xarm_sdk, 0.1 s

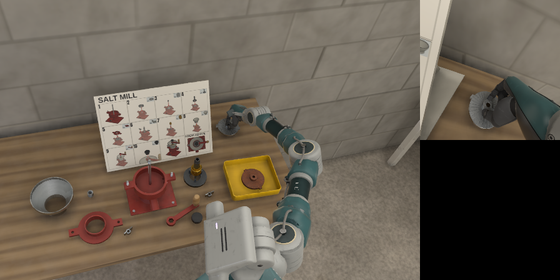R 645 -542 800, 17 23 -96, 86 -50 3, 11, tips 16 29 124, 15 64 126, 6 45 63, -10 42 56, -22 41 51. Base. Camera -87 302 2153, 42 -43 -80, -61 -78 10
arm.set_servo_cartesian([644.7, -542.4, 799.8, 178.0, -16.5, 60.3])
arm.set_gripper_position(95)
arm.move_thumb(15.5, 29.0, 124.3)
arm.move_index(14.9, 64.5, 125.6)
arm.move_middle(6.5, 45.0, 62.8)
arm.move_ring(-10.1, 41.5, 56.4)
arm.move_little(-21.5, 41.0, 51.2)
base.move(0.0, 0.0, 0.0)

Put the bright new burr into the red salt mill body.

arm.set_servo_cartesian([645.3, -542.8, 826.1, 177.9, -16.5, 60.3])
arm.set_gripper_position(0)
arm.move_thumb(20.5, 68.0, 105.3)
arm.move_index(22.9, 25.5, 104.6)
arm.move_middle(6.4, 45.2, 62.8)
arm.move_ring(-10.0, 43.2, 55.6)
arm.move_little(-21.1, 40.8, 51.0)
base.move(-0.1, -0.2, 0.0)
